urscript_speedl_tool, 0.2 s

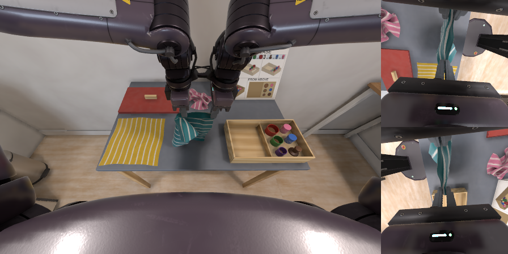R 82 350 293, -6 100 0, 1 0 100, 9. L -23 350 296, 6 100 0, 0 0 -100, 2. Base. Head 0 56. Camera 628, 0 83 56, 100 0 0

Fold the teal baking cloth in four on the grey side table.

speedl(in_tool([0.000, 0.000, -0.016, 0.00, 0.00, 0.00]), a=5) # right
rq_move(241) # right
speedl(in_tool([0.000, -0.003, -0.016, 0.00, 0.00, 0.00]), a=5) # left
rq_move(247) # left
set_base([0.000, 0.000, 0.00])
set_head([0.00, 0.00])
